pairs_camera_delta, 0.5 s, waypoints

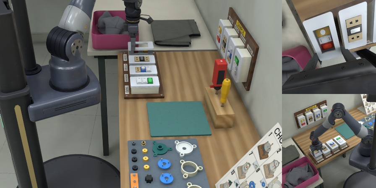R -41 -247 1830, -2 82 57, 6 57 -82, 75. Base. Camera 943, 2 -82 -58

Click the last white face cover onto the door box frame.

position x=+0 y=+3 z=+2 rotation rx=+0.0 ry=+0.0 rz=+0.1 grip=-10 | base forward=+0 left=+0 turn_left=+0.0
